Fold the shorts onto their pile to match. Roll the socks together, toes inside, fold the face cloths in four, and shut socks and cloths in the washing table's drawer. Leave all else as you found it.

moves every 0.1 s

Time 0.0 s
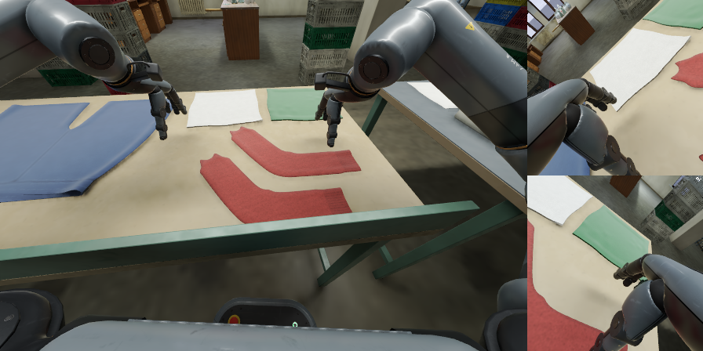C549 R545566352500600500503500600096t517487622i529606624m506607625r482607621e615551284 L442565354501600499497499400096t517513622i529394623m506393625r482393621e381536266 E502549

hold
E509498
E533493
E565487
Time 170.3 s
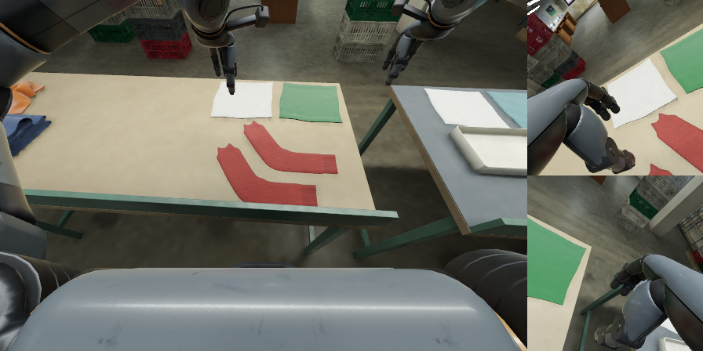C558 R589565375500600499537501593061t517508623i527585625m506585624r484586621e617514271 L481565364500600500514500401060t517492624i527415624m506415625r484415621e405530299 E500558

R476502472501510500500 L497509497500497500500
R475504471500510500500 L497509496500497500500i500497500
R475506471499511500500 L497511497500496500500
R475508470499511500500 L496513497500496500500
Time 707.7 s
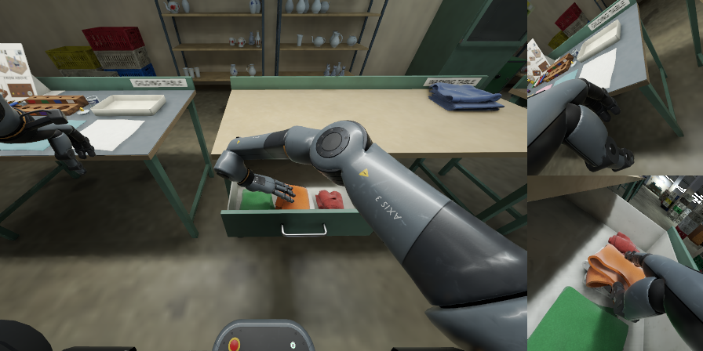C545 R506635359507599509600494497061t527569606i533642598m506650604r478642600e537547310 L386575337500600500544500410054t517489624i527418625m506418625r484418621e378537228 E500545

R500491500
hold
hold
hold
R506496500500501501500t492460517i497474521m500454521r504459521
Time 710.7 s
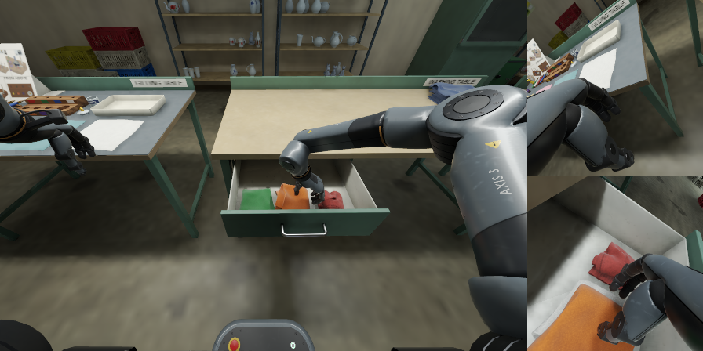C545 R543634360484598510598517493046t517517624i526579625m506580624r484580621e579534308 L386575337500600500544500410054t517489624i527418625m506418625r484418621e378537228 E500545

R501508500500500499500t500509499i500494500m500495500
R501508500t500495500i500502500m500499500
R501508500t500495500
R501508499
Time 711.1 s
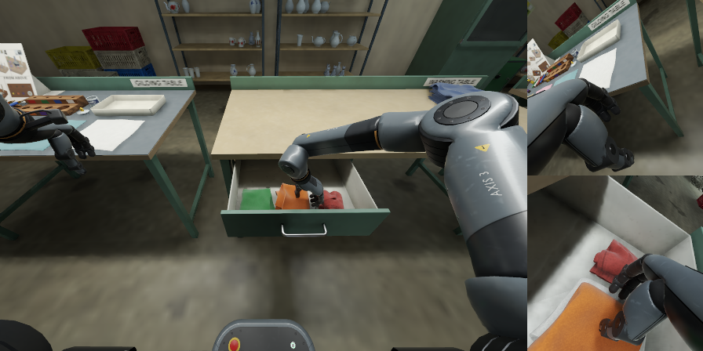C545 R544637360485598510598516493041t517520623i526576625m506577624r485579621e578536309 L386575337500600500544500410054t517489624i527418625m506418625r484418621e378537228 E500545

R502508499500500499500i500501500
R502507500
R501507500
hold
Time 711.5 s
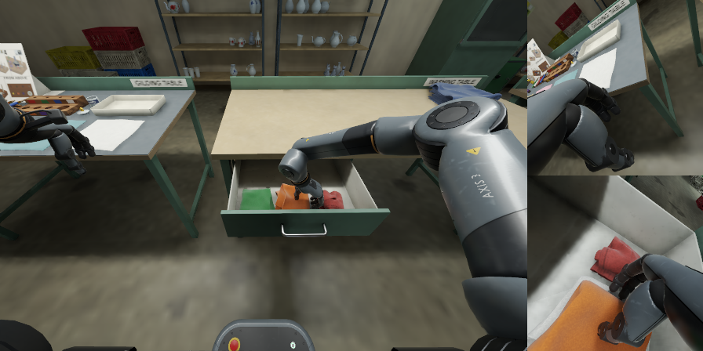C545 R544641359486599510599515493047t517515623i526578625m506578624r485579621e577538309 L386575337500600500544500410054t517489624i527418625m506418625r484418621e378537228 E500545

R500501500
hold
hold
R499500500t500501500i500499500r500499500
R498500500t500505500i500495500m500496500r500495500
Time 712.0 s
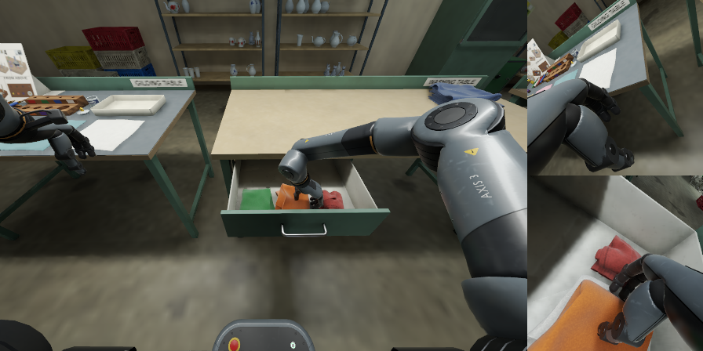C545 R544641359486598510599515493046t517515623i526578625m506578624r485578621e577538310 L386575337500600500544500410054t517489624i527418625m506418625r484418621e378537228 E500545

R498500500
R498500500t500505500i500495500m500496500r500495500
R498500500500500501500t500504500i500495500m500496500r500495500
R497500500m500496500r500495500
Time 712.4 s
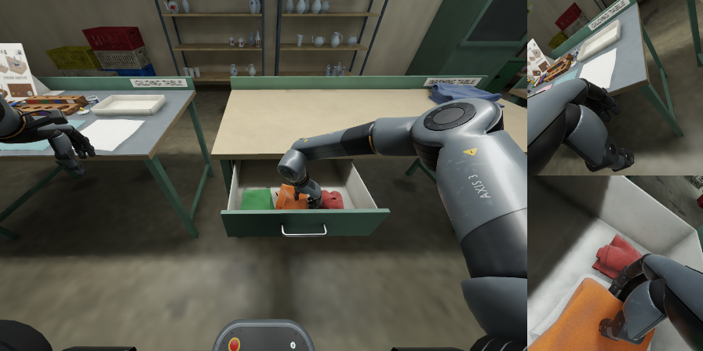C545 R543641360485598510598516493035t517520623i526571625m506573624r485572621e577538310 L386575337500600500544500410054t517489624i527418625m506418625r484418621e378537228 E500545

R498500500t500504500i500496500m500496500r500495500
R498500500i500495500m500496500r500495500
R498500500t500504500m500496500r500495500
R498500500500500501500t500504500i500495500m500496500r500495500e496497501
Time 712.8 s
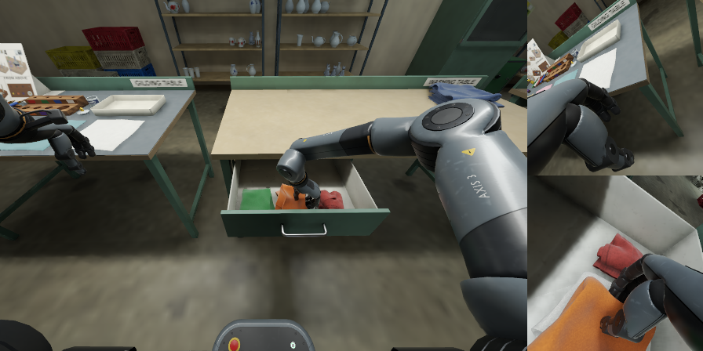C545 R542641360485598510598516493027t517524623i525566625m506568624r486566621e576539310 L386575337500600500544500410054t517489624i527418625m506418625r484418621e378537228 E500545

R497500500t500504500i500495500m500496500r500494500e498497500
Rt500504500i500495500m500496500r500494500
R498500500t500504500i500495500m500496500r501494500
R498500501500500501500t500505500i500495500m500496501r501494500
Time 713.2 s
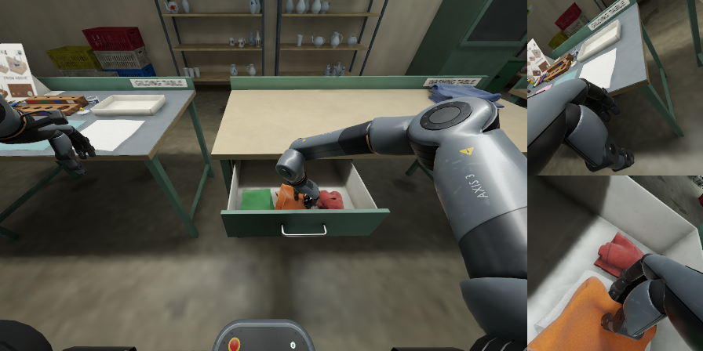C545 R541641360484598510598517493018t517528624i525561625m506563624r486559621e575538310 L386575337500600500544500410054t517489624i527418625m506418625r484418621e378537228 E500545

Rt500505500i499495500m500496501r501494500
Rt500505500i499494500m500495500r501494500
Rt500506500i499494500m500494500r501494500
Rt500506500i499493500m500494500r501494499
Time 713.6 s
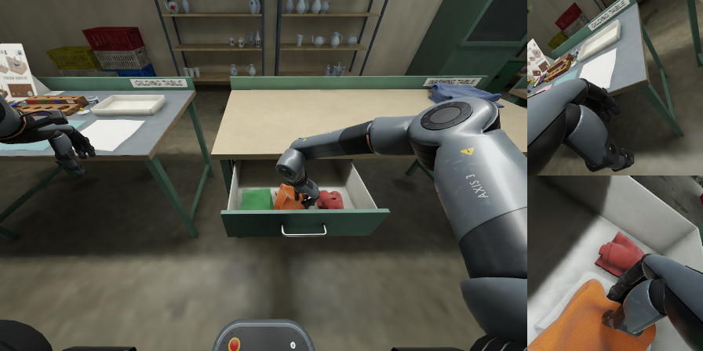C545 R541641360483598510598518493011t517530624i524557626m506558625r487552622e576538310 L386575337500600500544500410054t517489624i527418625m506418625r484418621e378537228 E500545

Rt500508500i499492499m500494500r500495499
Rt500504499i499491498m500493499
Ri500495498m500492498
Rm500492499
